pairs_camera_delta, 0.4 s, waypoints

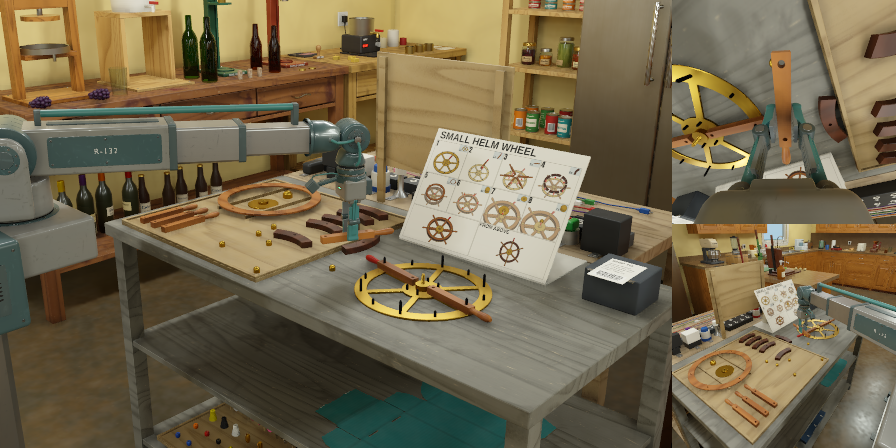R 33 19 1801, 0 94 34, -35 -32 88, 17. Camera 703, 0 -94 -33

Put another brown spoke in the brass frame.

position x=+150 y=+26 z=-79 rotation rx=+0.1 ry=+9.1 rz=+3.0 grip=-9
